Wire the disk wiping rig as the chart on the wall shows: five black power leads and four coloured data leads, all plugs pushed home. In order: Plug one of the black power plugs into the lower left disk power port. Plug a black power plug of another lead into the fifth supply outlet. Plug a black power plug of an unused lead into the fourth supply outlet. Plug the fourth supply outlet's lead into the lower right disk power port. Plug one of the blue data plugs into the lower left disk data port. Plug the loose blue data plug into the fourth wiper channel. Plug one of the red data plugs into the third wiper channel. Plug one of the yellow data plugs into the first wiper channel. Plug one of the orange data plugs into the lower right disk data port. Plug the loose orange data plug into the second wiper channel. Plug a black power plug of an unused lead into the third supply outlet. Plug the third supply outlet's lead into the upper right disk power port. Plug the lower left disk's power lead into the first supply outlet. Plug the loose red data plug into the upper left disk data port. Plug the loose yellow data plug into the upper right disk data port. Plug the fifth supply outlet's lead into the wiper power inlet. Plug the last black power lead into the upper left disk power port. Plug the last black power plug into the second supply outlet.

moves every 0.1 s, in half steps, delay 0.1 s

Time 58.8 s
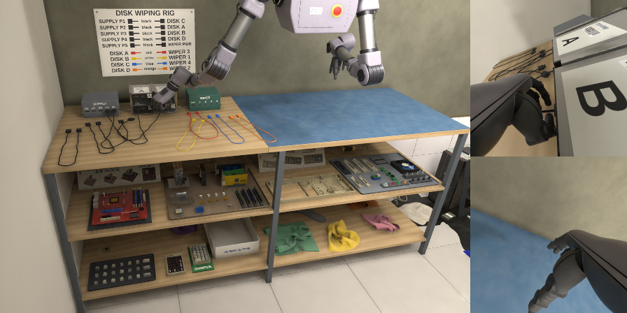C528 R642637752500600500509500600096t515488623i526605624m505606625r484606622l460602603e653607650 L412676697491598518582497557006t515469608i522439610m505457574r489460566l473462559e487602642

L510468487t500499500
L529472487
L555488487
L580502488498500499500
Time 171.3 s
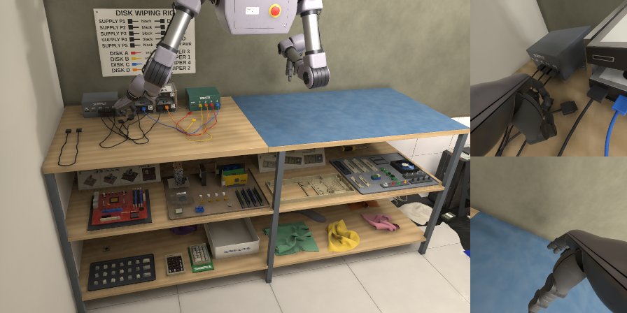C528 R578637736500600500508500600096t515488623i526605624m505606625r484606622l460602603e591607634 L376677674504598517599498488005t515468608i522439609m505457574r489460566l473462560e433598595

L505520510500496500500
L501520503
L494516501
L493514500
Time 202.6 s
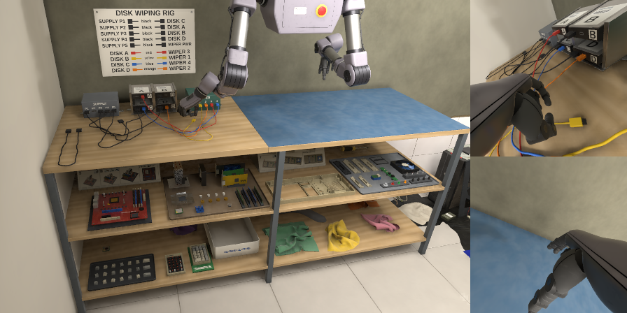C528 R626636748500600500509500600096t515488623i526605624m505606625r484606622l460602603e637607646 L452674674499599517599499514005t515468608i522439610m505456575r489460566l473462560e506599598

L507504500503502499500
L500500500
hold
hold
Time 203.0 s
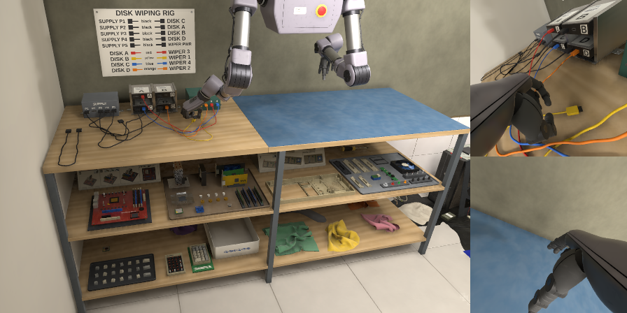C528 R625637748500600500509500600096t515488623i526605624m505606625r484606622l460602603e637607646 L455676673500598517600499509005t515468608i522439610m505456575r489460566l473462560e509598597

hold
L498510515500506500500
L498522527500512500500
L499526528500512500500
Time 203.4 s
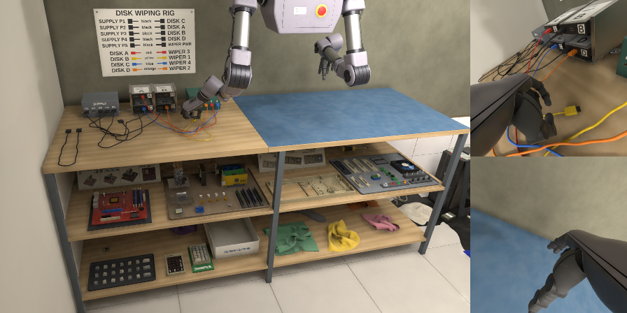C528 R625637748500600500509500600096t515488623i526605624m505606625r484606622l460602603e637607646 L454678675500598518600499506005t515468608i522439610m505456575r489460566l473462560e509599598

L499524521500508500500
L499522509
L501520503
L500514500
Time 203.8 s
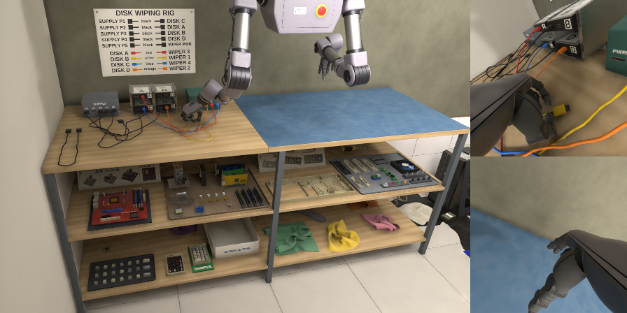C528 R625636748500600500509500600096t515488623i526605624m505606625r484606622l460602603e637607646 L454683679501598517600499501005t515468608i522439610m505456575r489460566l473462560e509602602

L500504500
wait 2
Lt500497500i500503500
Lt500496500i499505500
hold
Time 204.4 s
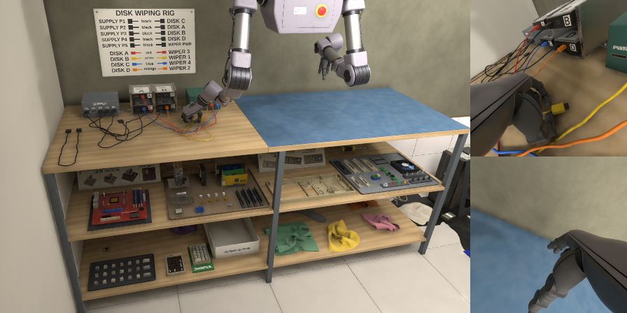C528 R625637748500600500509500600096t515488623i526605624m505606625r484606622l460602603e637607646 L454684679501598517600499501004t515467608i522440610m505456575r489460566l473462560e509602603

Lt500497500i499505500
Lt500497500i499505500
Li499505500
Lt500497500i499505499
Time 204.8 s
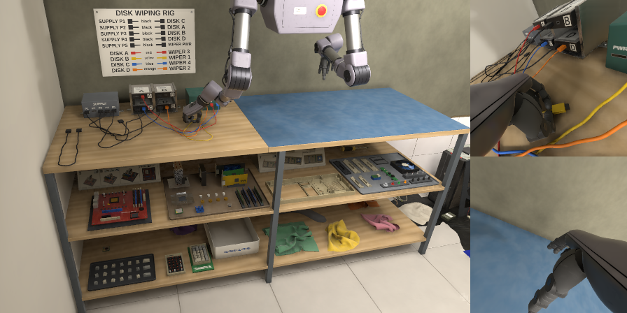C528 R625636748500600500509500600096t515488623i526605624m505606625r484606622l460602603e637607646 L454684679501598517600499501000t515463608i521447610m505456575r489460566l473462560e509602603

Lt500496500i499505499
Li500505498
Lt500495500
Lt501498499i500503498m500500499
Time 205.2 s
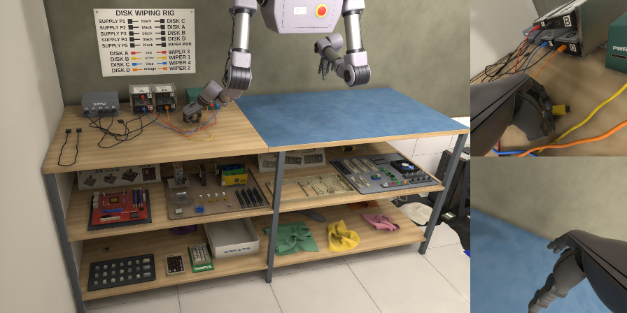C528 R625636748500600500509500600096t515488623i526605624m505606625r484606622l460602603e637607646 L454684679501598517600499501000t515462609i521450610m505456575r489460566l473462560e509602603

Lt501495497i500506496m500500497r500500498l500500498
Lt501492495i499509494r500500497
Lm500500497l500500497
Lt501494497i500506496m500500497r500500497
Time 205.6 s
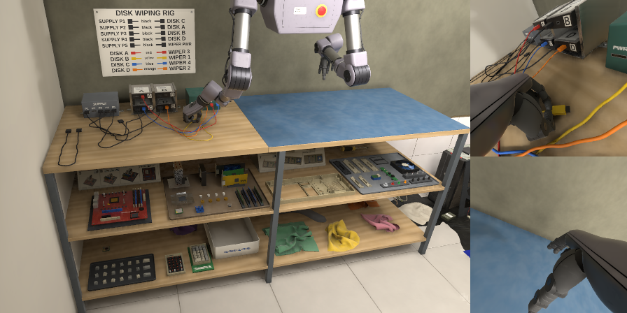C528 R625637748500600500509500600096t515488623i526605624m505606625r484606622l460602603e637607646 L454684679501598517600499501000t516461608i521450610m505456572r489460564l473462558e509602603

Lt501496498i500504497m500500497r500500497l500500498
Lm500500497l500500498
Lm500500497r500500497l500500498
Lm500500497r500499498l500500498
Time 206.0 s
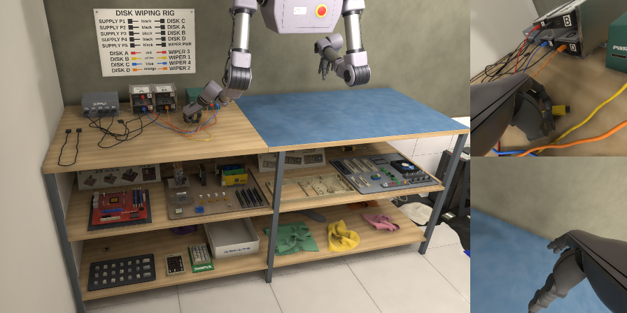C528 R625637748500600500509500600096t515488623i526605624m505606625r484606622l460602603e637607646 L454684679501598517600499501000t516461608i521450610m505456568r489460561l473462555e509602603

L500492500l500499498
L499476502r500499499
L490462501500494500500r500499499
L477456500500484500500
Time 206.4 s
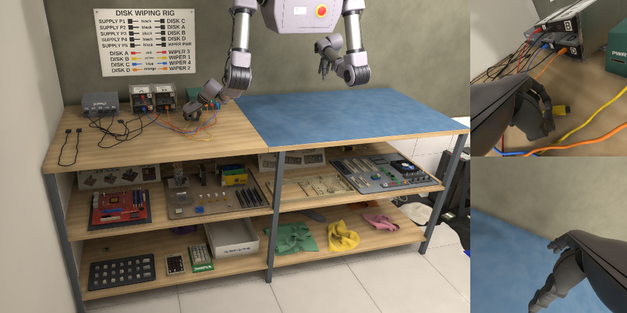C528 R625636748500600500509500600096t515488623i526605624m505606625r484606622l460602603e637607646 L454681679501598517600499502000t516461608i521450610m505456566r488459558l473461553e509601602

L462450500500474500500
L451446503500466500500
L447444502498464499500t501495498i500506497m500499499l500499499
L447442502498462499500t501494497i500506496m500499498r500499499
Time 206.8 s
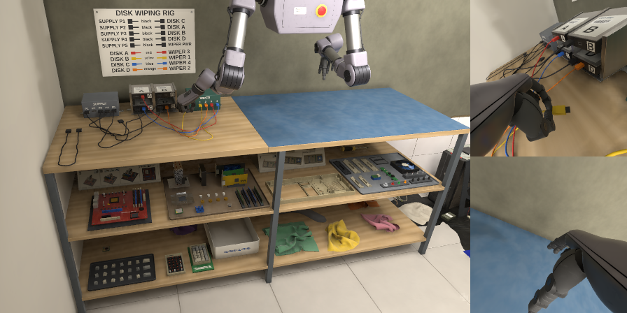C528 R625636748500600500509500600096t515488623i526605624m505606625r484606622l460602603e637607646 L445669679497598518597498523000t516461608i521450610m505456566r488458558l473461553e502601602

L444448503499462502500t501493497i500507496m500499498r500499498l500499498
L440454503499460502500t501492496i499508495m500500498
L437464503498464499500t501491496
L442478502498470499500i499508494
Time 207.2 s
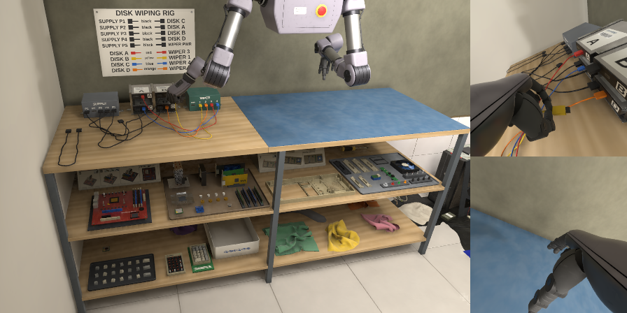C528 R625636748500600500509500600096t515488623i526605624m505606625r484606622l460602603e637607646 L433659679493598516587498549000t516461608i521451610m505455563r488457556l472460551e487600606

L460490501499480502500t501493496i499507495
L483496501499490502500t501493497
L497500501t501496498i500504497
Lm500500501r500500501l500500501
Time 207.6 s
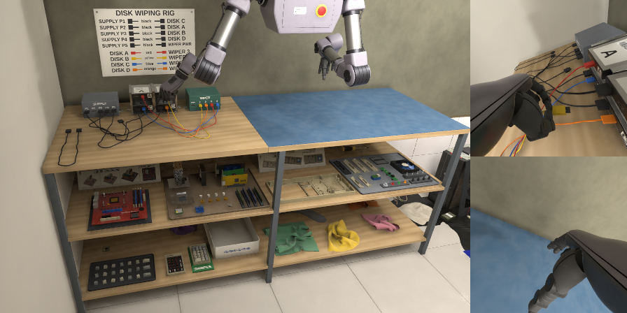C528 R625636748500600500509500600096t515488623i526605624m505606625r484606622l460602603e637607646 L426657680491598515580499560000t516461608i521451610m505455563r488457556l472460551e478598611

hold
Lm500500502
Lr500501501
hold
Ll500501501
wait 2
L496506518503498499500
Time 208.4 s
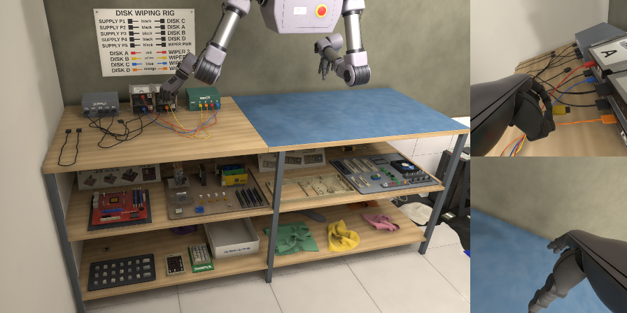C528 R625636748500600500509500600096t515488623i526605624m505606625r484606622l460602603e637607646 L426657680491598514580499560000t516461608i521450610m505455565r488458558l472461553e478599611

L490512539506496501500
L486514553508494503500
L485514554506494501500
L486510550504496500500
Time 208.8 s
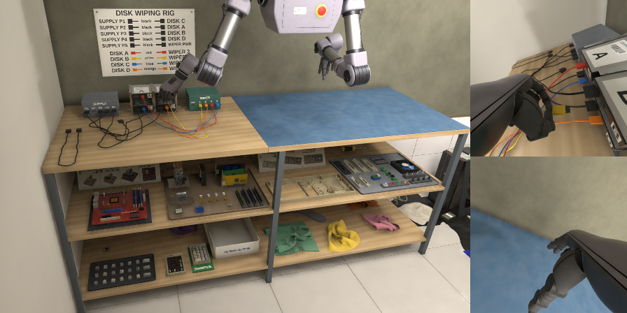C528 R625636748500600500509500600096t515488623i526605624m505606625r484606622l460602603e637607646 L424659687490598518579497562000t516461608i521450610m505455565r488458558l473461553e480602618

L488504542
L491500530
L494500522
L497500517
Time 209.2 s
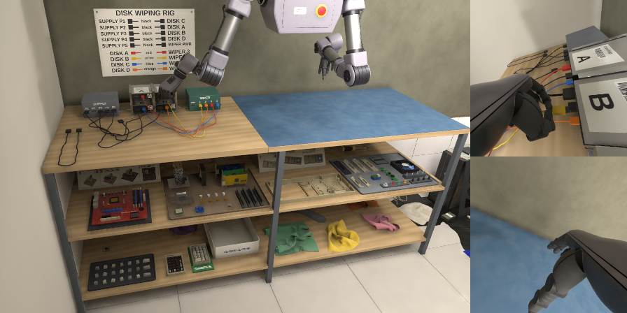C528 R625636748500600500509500600096t515488623i526605624m505606625r484606622l460602603e637607646 L421660696489597519577496563000t516461608i521450610m505455565r488458558l473461553e481606628

L497500512
L497498512
L497496517
L496496518i500505497
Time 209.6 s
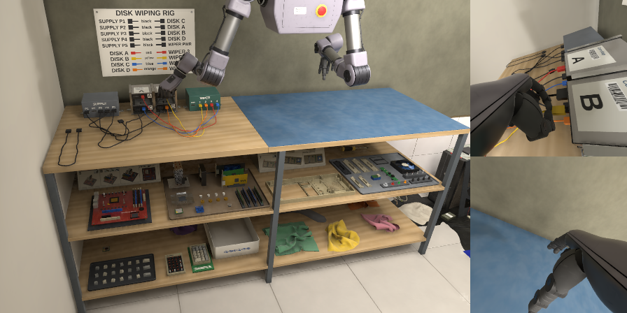C528 R625637748500600500509500600096t515488623i526605624m505606625r484606622l460602603e637607646 L421660699489598519577496563000t516461608i521450610m505455565r488458558l473461553e482607632

L495496523t501495498i500506497l500499499
Lt501494497i499507496m500500499r500499499
L497494520i499508495m500500498
Lt501493496i499509494l500500499
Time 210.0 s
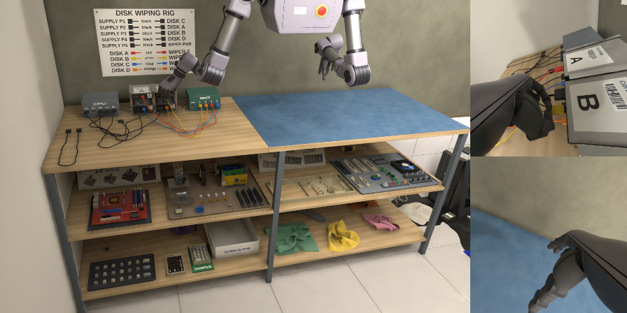C528 R626637748500600500508500600096t515488623i526605624m505606625r484606622l460602603e637607646 L420661700489598518577496564000t515460608i521449610m505455565r488458557l472460552e482607634

Lt501492496i499510494r500500499
hold
hold
L497494520
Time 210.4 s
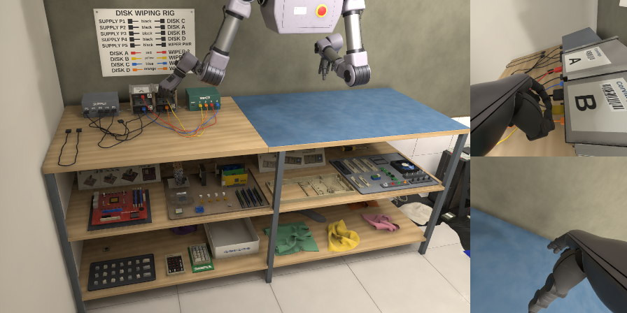C528 R625637748500600500509500600096t515488623i526605624m505606625r484606622l460602603e637607646 L420660700489598519577496563000t515460608i521449610m505455563r488457556l472460551e482607635

L495494523
L494494525
L496494521
L497496512
